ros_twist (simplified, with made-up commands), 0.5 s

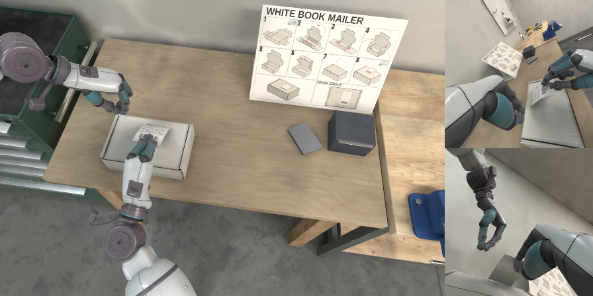R 647 14 1005, 95 1 -32, 31 -19 93, 0, tips 22 52 152, 24 70 154, 9 54 83. L 726 117 1032, 4 -6 -100, -48 88 -7, 0, tips 21 -52 153, 30 -68 154, 6 -64 154. Base. Camera 302 -221 1698, 46 5 -89, 15 -99 2

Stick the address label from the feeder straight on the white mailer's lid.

right_twist: {linear: {x: 0.001, y: 0.002, z: -0.042}, angular: {x: 0.00, y: 0.01, z: -0.01}}
right_gripper: {position: 0.000}
right_thumb: {thumb_x: 0.000, thumb_y: 0.000, thumb_z: 0.000}
right_index: {index_x: 0.000, index_y: 0.000, index_z: 0.000}
right_middle: {middle_x: 0.000, middle_y: 0.000, middle_z: 0.000}
left_twist: {linear: {x: 0.000, y: 0.000, z: 0.000}, angular: {x: 0.00, y: 0.00, z: 0.00}}
left_gripper: {position: 0.000}
left_thumb: {thumb_x: 0.000, thumb_y: 0.000, thumb_z: 0.000}
left_index: {index_x: 0.000, index_y: 0.000, index_z: 0.000}
left_middle: {middle_x: 0.000, middle_y: 0.000, middle_z: 0.000}
cmd_vel: {linear: {x: 0.000, y: 0.000}, angular: {z: 0.000}}
